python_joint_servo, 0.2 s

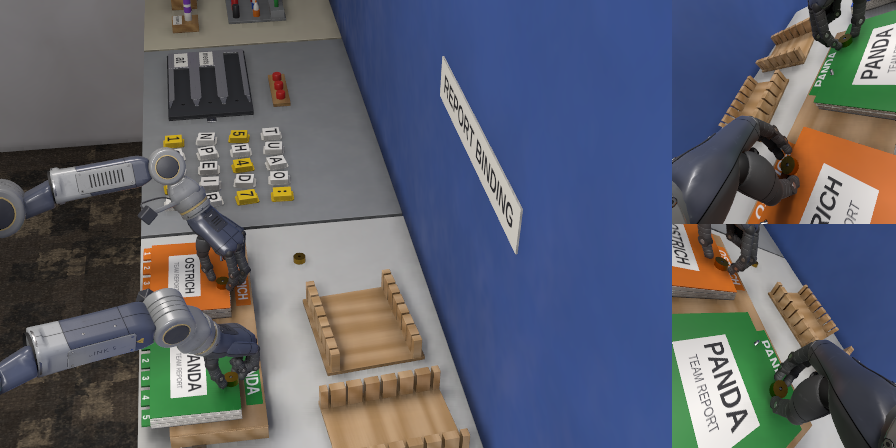R joints 62 39 -89 82 51 -49 -21, 509 -184 930, 1 0 -100, 80 60 1, 19, tips 14 29 125, 24 64 126, 7 64 126, -9 40 66, -22 39 60. L joints -55 23 64 82 7 -67 -49, 507 77 931, 0 0 -100, -80 60 0, 30, tips 15 -25 124, 23 -69 125, 6 -69 125, -10 -40 66, -21 -39 60. Torso joints 766. Base. Camera 520 -1451 2135, 11 81 -58, 99 -14 0
right.servo_j([1.089, 0.674, -1.545, 1.424, 0.898, -0.848, -0.368])
right.gripper.move(0.019)
right.move_thumb(0.014, 0.029, 0.125)
right.move_index(0.024, 0.064, 0.126)
right.move_middle(0.007, 0.064, 0.126)
right.move_ring(-0.009, 0.040, 0.066)
right.move_little(-0.022, 0.039, 0.060)
left.servo_j([-0.961, 0.398, 1.112, 1.436, 0.124, -1.165, -0.863])
left.gripper.move(0.030)
left.move_thumb(0.015, -0.025, 0.124)
left.move_index(0.023, -0.069, 0.125)
left.move_middle(0.006, -0.069, 0.125)
left.move_ring(-0.010, -0.040, 0.066)
left.move_little(-0.021, -0.039, 0.060)
torso.move(0.766)
base.move(0.000, 0.000, 0.000)

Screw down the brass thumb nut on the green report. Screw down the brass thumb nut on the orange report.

right.servo_j([1.094, 0.663, -1.543, 1.434, 0.866, -0.851, -0.331])
right.gripper.move(0.003)
right.move_thumb(0.016, 0.046, 0.119)
right.move_index(0.022, 0.055, 0.123)
right.move_middle(0.006, 0.058, 0.123)
right.move_ring(-0.009, 0.040, 0.065)
right.move_little(-0.021, 0.039, 0.060)
left.servo_j([-0.961, 0.398, 1.112, 1.436, 0.124, -1.165, -0.862])
left.gripper.move(0.029)
left.move_ring(-0.010, -0.040, 0.065)
left.move_little(-0.021, -0.039, 0.059)
